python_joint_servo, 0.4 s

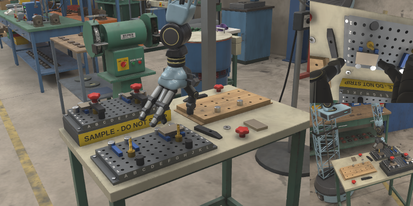R joints -29 63 -5 102 14 14 -61, 640 260 103, 4 -1 -100, 27 96 0, 92, tips 0 -59 176, 30 123 159, 0 57 178, -30 124 157. Torso joints 842. Camera -29 1169 570, 60 -72 -35, -78 -63 -6
arm.servo_j([-0.502, 1.104, -0.090, 1.776, 0.246, 0.242, -1.068])
arm.gripper.move(0.092)
arm.move_thumb(0.000, -0.059, 0.176)
arm.move_index(0.030, 0.123, 0.159)
arm.move_middle(0.000, 0.057, 0.178)
arm.move_ring(-0.030, 0.124, 0.157)
torso.move(0.842)

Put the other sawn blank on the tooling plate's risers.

arm.servo_j([-0.331, 1.006, -0.007, 2.015, -0.033, 0.103, -1.402])
arm.gripper.move(0.084)
arm.move_thumb(0.000, -0.056, 0.176)
arm.move_index(0.030, 0.125, 0.157)
arm.move_middle(0.000, 0.052, 0.178)
arm.move_ring(-0.030, 0.125, 0.157)
